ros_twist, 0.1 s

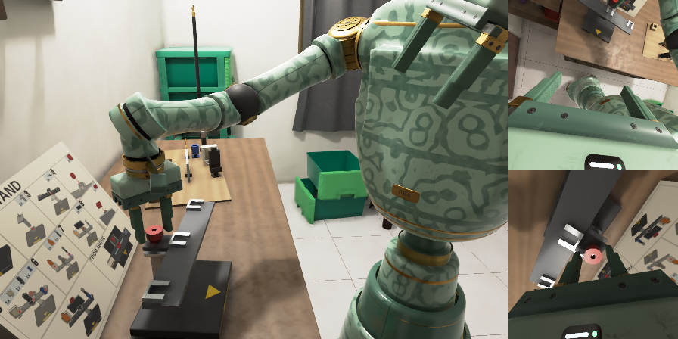R 602 -236 943, -1 -1 -100, 100 7 -1, 44. L 336 84 1230, 21 -38 -90, -55 -81 21, 110. Base. Camera 801 314 1302, -57 -72 -39, -78 62 0

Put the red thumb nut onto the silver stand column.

right_twist: {linear: {x: -0.006, y: -0.003, z: 0.006}, angular: {x: 0.01, y: 0.07, z: 1.99}}
right_gripper: {position: 0.044}
left_twist: {linear: {x: 0.000, y: 0.000, z: 0.000}, angular: {x: 0.00, y: 0.00, z: 0.00}}
left_gripper: {position: 0.110}
cmd_vel: {linear: {x: 0.000, y: 0.000}, angular: {z: 0.00}}
